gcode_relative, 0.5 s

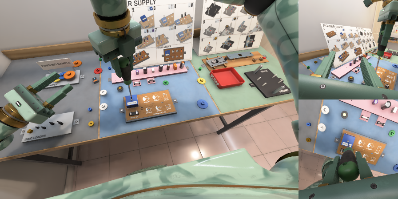R 441 3 213, 4 1 -100, 52 -85 1, 33. L 453 201 188, 62 -78 9, -76 -63 -15, 55. Base. Head -12 58. Camera 165 -14 462, 52 -11 -85, -21 -98 0

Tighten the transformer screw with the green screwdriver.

T1 G91 G1 X-1.0 Y0.7 Z0.2 A-0.1 B0.0 C56.4 S0.0
